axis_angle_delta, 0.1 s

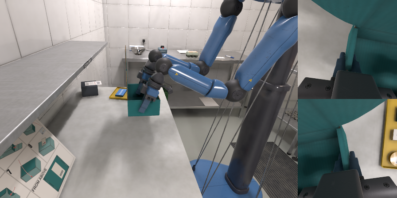R 604 -140 983, 41 -1 -91, -3 -100 0, 13. L 608 80 988, 41 -1 -91, -3 -100 -1, 13. Base. Camera 693 805 1387, -15 -89 -43, -99 15 3

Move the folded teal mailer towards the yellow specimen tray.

right position: -0.1 0.2 0.0; rotation: -0.92 -0.24 -0.31 0.4; gripper: 0.0
left position: -0.1 0.1 0.1; rotation: -0.65 -0.09 -0.75 0.6; gripper: 0.0
base: 2.2 -3.2 0.4
